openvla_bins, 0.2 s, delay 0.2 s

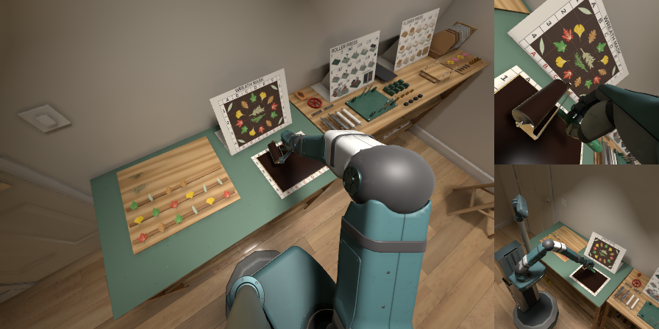R 194 -84 831, 24 34 91, -32 -86 40, 10, tips 16 33 124, 25 58 125, 7 58 125. Base. Head 58 60. Camera 788, 0 -50 -87

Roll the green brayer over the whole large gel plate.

128 128 128 128 128 128 0 128 128 128 128 128 128 128 128 128 111 128 127 128 128
